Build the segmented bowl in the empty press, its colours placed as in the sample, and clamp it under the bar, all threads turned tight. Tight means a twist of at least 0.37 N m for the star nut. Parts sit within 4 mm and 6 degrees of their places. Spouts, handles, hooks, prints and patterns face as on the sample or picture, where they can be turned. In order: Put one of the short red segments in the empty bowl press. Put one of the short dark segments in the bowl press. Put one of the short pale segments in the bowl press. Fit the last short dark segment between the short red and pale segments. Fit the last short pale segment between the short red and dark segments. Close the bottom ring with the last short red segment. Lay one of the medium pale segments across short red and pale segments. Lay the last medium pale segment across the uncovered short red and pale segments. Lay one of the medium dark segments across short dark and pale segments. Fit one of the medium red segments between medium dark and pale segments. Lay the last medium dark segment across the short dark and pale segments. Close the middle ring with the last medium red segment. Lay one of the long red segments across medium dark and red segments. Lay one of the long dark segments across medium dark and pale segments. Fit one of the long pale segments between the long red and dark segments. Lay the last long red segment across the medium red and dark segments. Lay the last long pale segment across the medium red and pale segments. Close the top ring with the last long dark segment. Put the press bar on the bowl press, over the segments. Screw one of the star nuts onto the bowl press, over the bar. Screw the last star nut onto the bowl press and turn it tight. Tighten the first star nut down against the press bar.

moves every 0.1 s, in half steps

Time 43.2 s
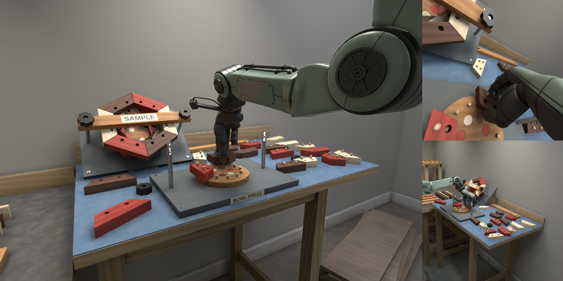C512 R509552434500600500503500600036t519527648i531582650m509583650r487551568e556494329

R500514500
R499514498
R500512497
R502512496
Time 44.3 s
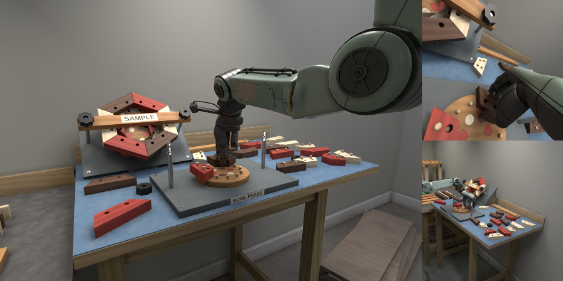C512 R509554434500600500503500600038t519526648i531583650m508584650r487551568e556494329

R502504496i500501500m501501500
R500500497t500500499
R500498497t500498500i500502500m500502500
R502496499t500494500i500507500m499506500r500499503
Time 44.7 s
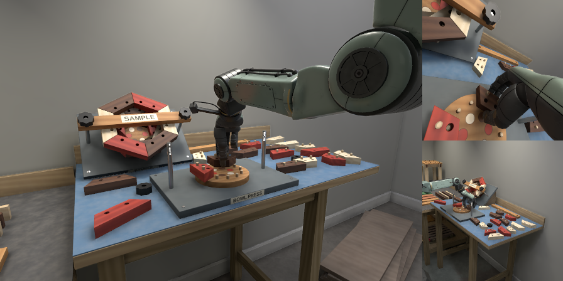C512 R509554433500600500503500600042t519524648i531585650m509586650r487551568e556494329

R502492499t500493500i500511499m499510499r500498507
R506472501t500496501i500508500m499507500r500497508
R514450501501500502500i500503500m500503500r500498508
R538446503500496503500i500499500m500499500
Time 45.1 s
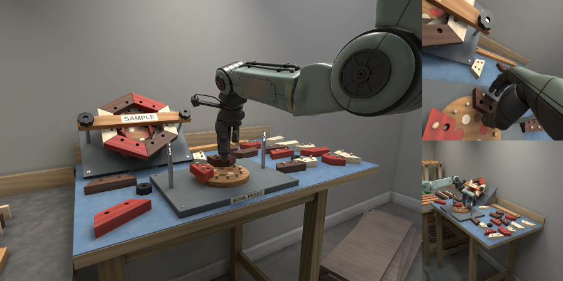C512 R511548433500600501503499600057t519519649i531595650m508594650r487548576e557495328

R565454501498494504500m500499500r500500503
R583458504499492506500r500500502
R595462506499490506500
R600478509499490506500
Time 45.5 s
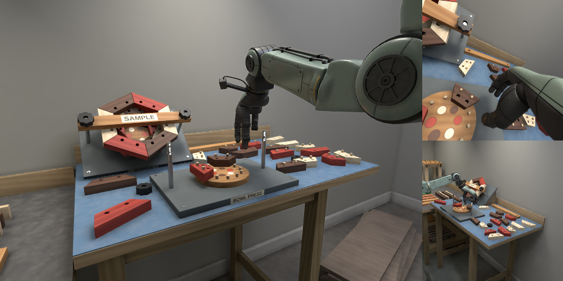C512 R528538434496600500497500600055t519519649i531593650m508593650r487548579e565497325

R603496512499490506500
R602510518499488506500
R601518523499488506500
R601520529499490506500
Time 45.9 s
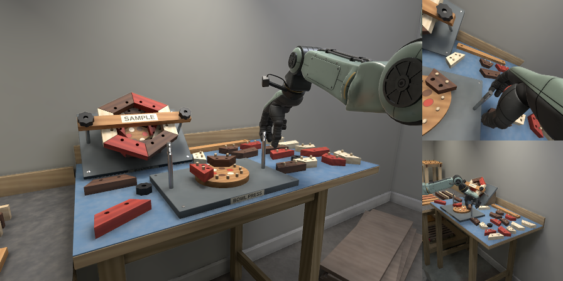C512 R550539438491600499488500599055t519519649i531593650m508593650r487548580e572497325

R600518535499490506500
R597518540499490506500
R592520544499490506500
R589520546499490506500
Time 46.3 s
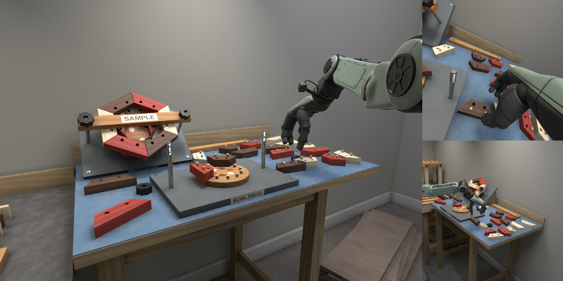C512 R572544446486599497479500598055t519519649i531593650m508593650r487548580e579494335

R583520546498492504500
R570522539500492503500
R554526531500494503500
R537526524501496502500
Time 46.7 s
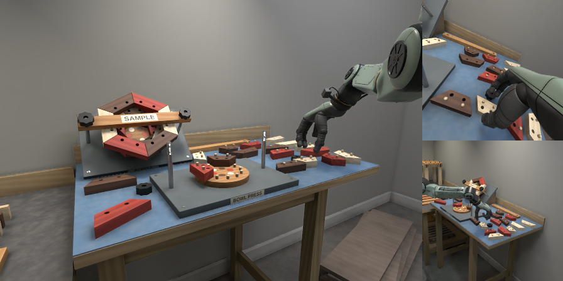C512 R587549455482598495473500596055t519519649i531593650m508593650r487548580e588487348

R525522515500498500500
R513514507
hold
hold
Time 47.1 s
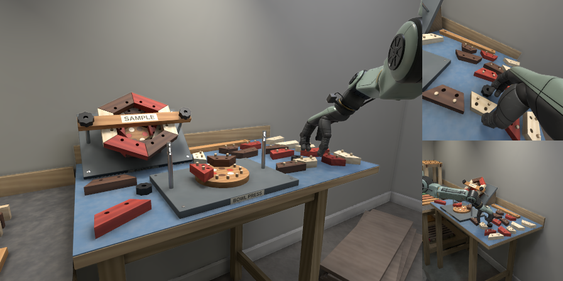C512 R591552457482598494472500596055t519519649i531593650m508593650r487548580e590484351

hold
R500514497
R502530493
R503540495
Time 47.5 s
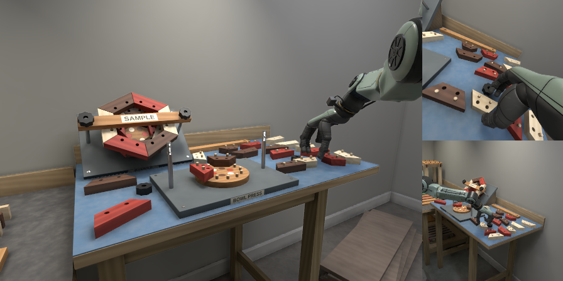C512 R591555457482598494472500596055t519519649i531593650m508593650r487548580e590484351

R502540499
R500530500
R500518500
hold
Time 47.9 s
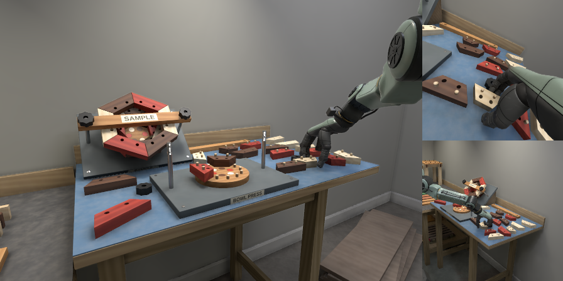C512 R591562457482598494472500596055t519519649i531593650m508593650r487548580e591483353

hold
hold
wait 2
Rt500504500i500497500m500497500
Rt500505500i500495500m500495500
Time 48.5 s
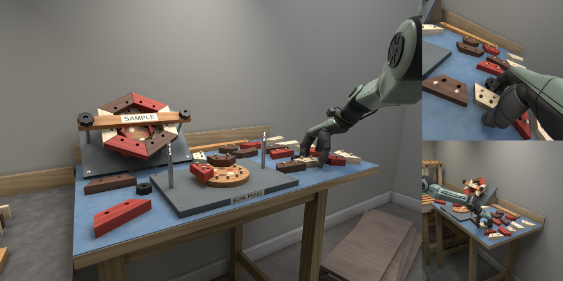C512 R592562456482598494472500596052t519520649i531592650m508592650r487548580e591483353

Rt500505500
Rt500505500i500495500m500495500
Rt500505500i500495500m500495500
Rt500505499m500495500
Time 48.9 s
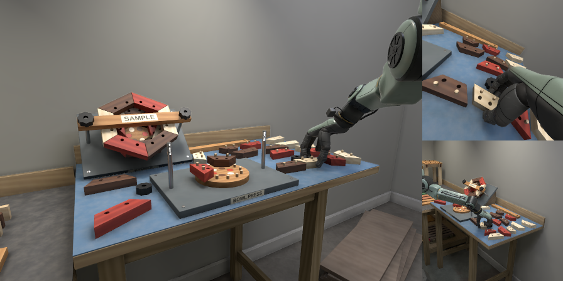C512 R591562456482598494472500596041t519526649i531586650m508586650r487548580e591483353

Rt500505499i500499500m500495500
Rt501508498i499497499m500497499
Rt502523495i498489498m499490497r500501497
Rt504537488i498482495m499483493r500500496
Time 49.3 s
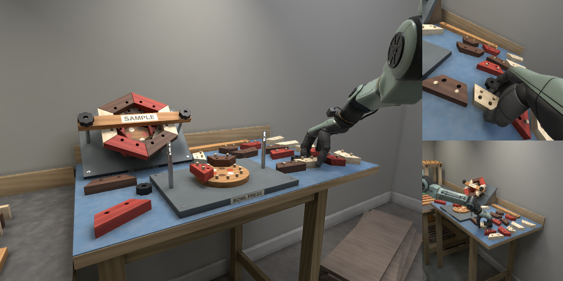C512 R592562456482598494472500596037t519528648i530585650m508584650r487549578e591483353

Rt504540486i498480495m499481493
R500500500t504540485i498479494m499480492r500500497
Rr500500497
Rr500500497
Rr500501497
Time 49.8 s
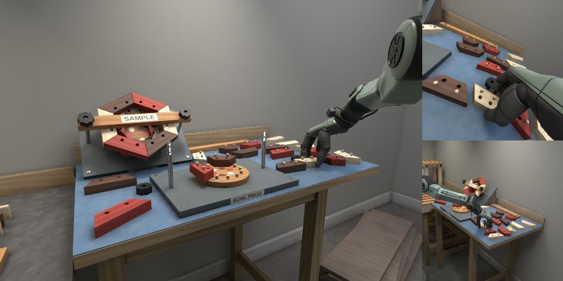C512 R591562456482598494472500596036t519530648i531585650m508584650r487548573e591483353

R500496500r500501497
R500484500e500484500
R500466500i498478494r500501497e500466500
R500452500e500458497
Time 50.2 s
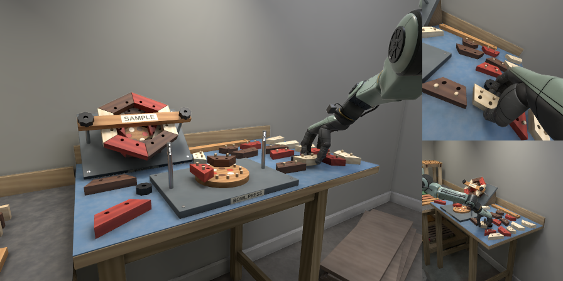C512 R592558457482598495472500596036t519530648i531585650m508584650r487550570e591480353

R499448498e499460496
R499454498r500501498e500460497
R500458500e501460502
R501466502e503458503
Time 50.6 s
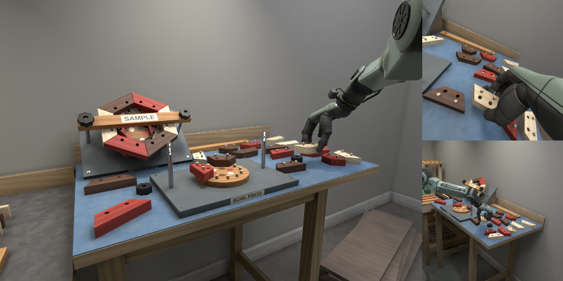C512 R591548456482598494472500596036t519530648i531585650m508584650r487551568e591471352

R501480502e502464506
hold
hold
hold
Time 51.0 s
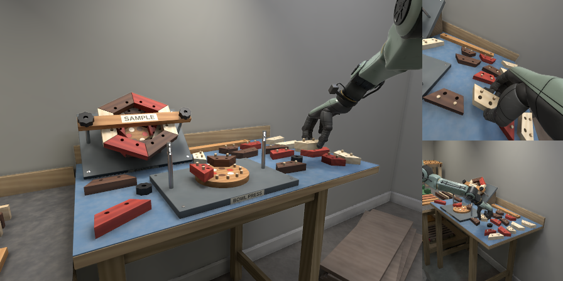C512 R592545456482598494472500596036t519530648i531585650m508584650r487551567e591466353

hold
R497500497501502502500
R487500484501514502500
R478500469500528500500
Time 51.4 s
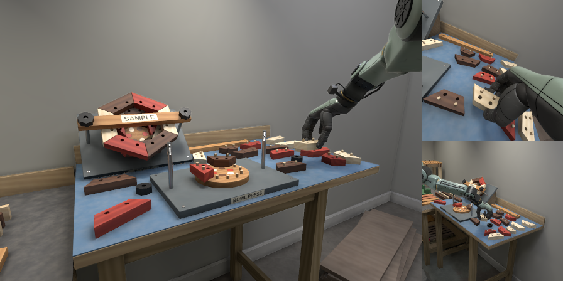C512 R590546455481598496477500597036t519530648i531585650m508584650r487551567e589469349

R466502458499536498500
R461500455500542500500
R462502453500544500500
R464502459500542500500
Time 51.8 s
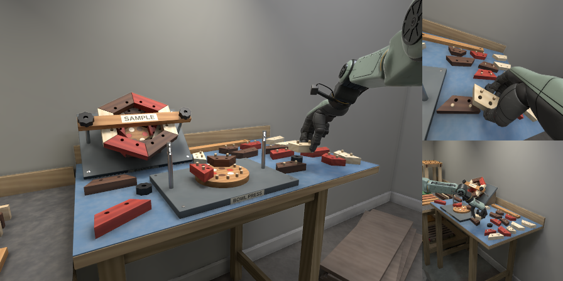C512 R583546446481598501508500600036t519530648i531585650m508584650r487551567e580478331

R466502461500540500500
R464502462500540500500
R461502462500538500500
R461500462500538500500
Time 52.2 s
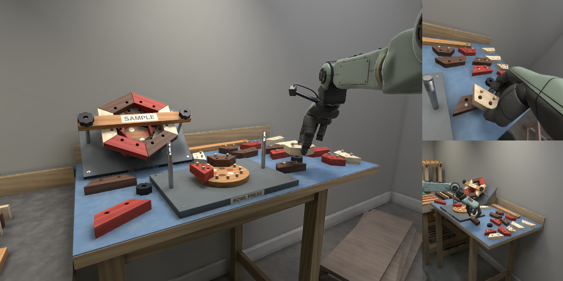C512 R575546437483598507538500593036t519530648i531585650m508584650r487551567e575482318

R464502465498540501500
R462502466498540501500
R460502466500540500500
R457502466500542500500
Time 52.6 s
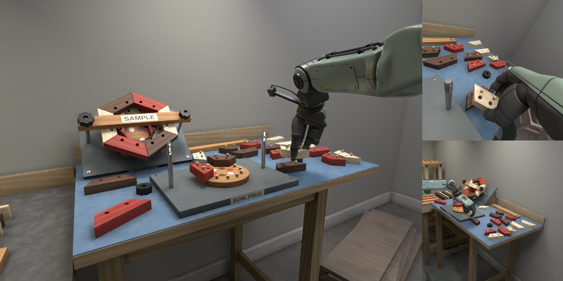C512 R566546429486598513564499577036t519530648i531585650m508584650r487551567e572483311

R454502465498544501500
R449502462498550501500
R441502463498554501500
R437502464498554501500
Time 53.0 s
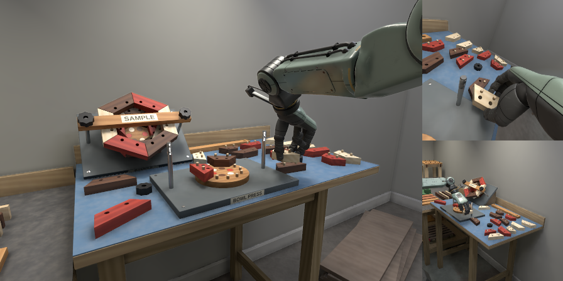C512 R555547421491598518588499547036t519530648i531585650m508584650r487551567e568482314

R435504465497554500500
R435504468496554501500
R435502470497554503500
R432502470497556503500
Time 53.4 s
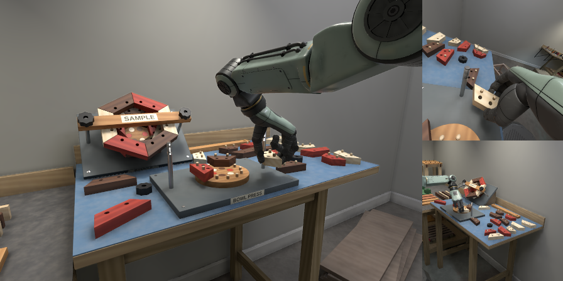C512 R541547414499598521600499507036t519530648i531585650m508584650r487551567e558479324

R430502471496554501500
R434502476496550501500
R441502478497546503500
R452502482497540503500
